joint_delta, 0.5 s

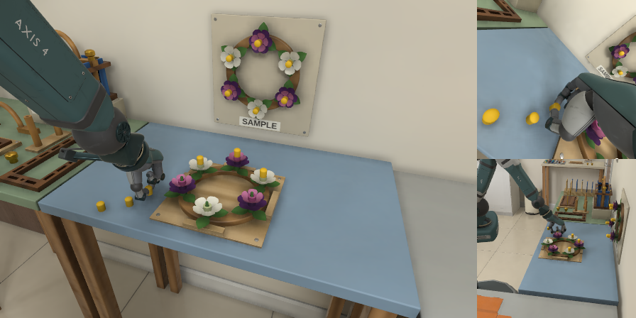R joints 16 14 132 -3 0, 509 -117 8, 0 0 -100, 96 -29 0, 3, tips 18 33 106, 18 60 108, 7 44 66. Torso joints 487. Base. Camera -1 -280 407, 85 -4 -52, -4 -100 2

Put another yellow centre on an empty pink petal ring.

R580418460624498497t500502499i501496499m500500498 B500500500
